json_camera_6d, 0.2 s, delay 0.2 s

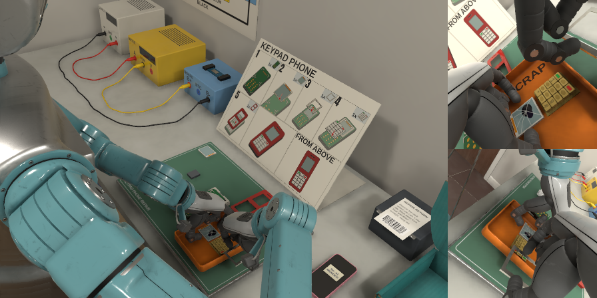R 28 218 907, -3 79 61, -59 -51 62, 22, tips 16 21 107, 17 71 108, 6 45 63. L -33 193 1010, -1 81 59, -80 34 -49, 28, tips 17 -17 108, 17 -75 108, 6 -44 66. Base. Camera 789, 4 -79 -62
{"right": {"position": [0.028, 0.218, 0.907], "rotation": [-0.804, 0.344, -0.485, -0.594, -0.511, 0.622], "gripper": 0.022, "thumb": [0.016, 0.021, 0.107], "index": [0.017, 0.071, 0.108], "middle": [0.006, 0.045, 0.063]}, "left": {"position": [-0.033, 0.193, 1.010], "rotation": [0.595, 0.481, -0.644, -0.804, 0.342, -0.487], "gripper": 0.028, "thumb": [0.017, -0.017, 0.108], "index": [0.017, -0.075, 0.108], "middle": [0.006, -0.044, 0.066]}, "base": [0.000, 0.000, 0.000]}

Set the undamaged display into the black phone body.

{"right": {"position": [0.028, 0.218, 0.907], "rotation": [-0.804, 0.344, -0.485, -0.594, -0.511, 0.622], "gripper": 0.007, "thumb": [0.016, 0.030, 0.104], "index": [0.018, 0.060, 0.104], "middle": [0.006, 0.045, 0.063]}, "left": {"position": [-0.033, 0.193, 1.010], "rotation": [0.594, 0.481, -0.644, -0.804, 0.341, -0.487], "gripper": 0.052, "thumb": [0.010, 0.000, 0.117], "index": [0.013, -0.092, 0.116], "middle": [0.006, -0.043, 0.073]}, "base": [0.000, 0.000, 0.000]}
